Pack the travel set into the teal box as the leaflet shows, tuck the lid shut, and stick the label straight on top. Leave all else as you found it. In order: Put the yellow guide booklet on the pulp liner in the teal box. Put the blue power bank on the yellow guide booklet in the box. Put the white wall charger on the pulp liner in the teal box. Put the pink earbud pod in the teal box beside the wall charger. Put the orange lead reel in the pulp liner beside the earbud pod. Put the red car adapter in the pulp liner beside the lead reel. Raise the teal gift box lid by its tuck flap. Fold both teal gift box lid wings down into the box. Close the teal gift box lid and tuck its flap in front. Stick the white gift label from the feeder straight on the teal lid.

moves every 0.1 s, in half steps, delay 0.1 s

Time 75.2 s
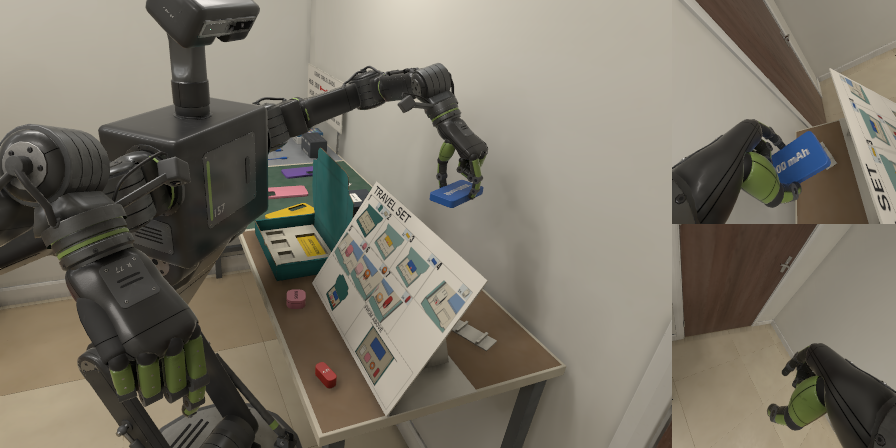C527 R465587329500600499579500439030t515516624i515578625m506544575r490540566l479539560e381578340 L566592465503600498423503564034t515486624i516419625m506455563r490458556l478458551e526561555

L496492422498454499500
L497494443499464498500
L499494463499476498500t503482498i501518498r500499500
L498496484499486498500
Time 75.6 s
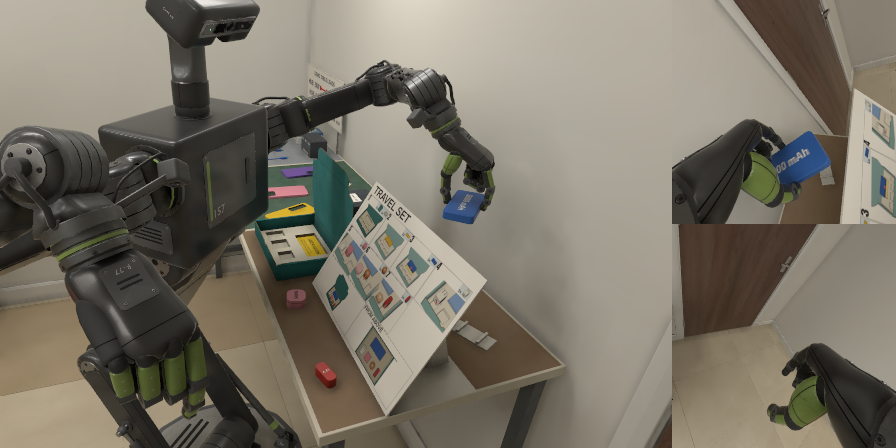C527 R465587329500600500579500439030t515516624i515578625m506544575r490540566l479539560e381578340 L566591451505600499409505540034t515487624i515419625m506455563r490457556l478458551e533555539

hold
hold
L499496504t500482497
hold
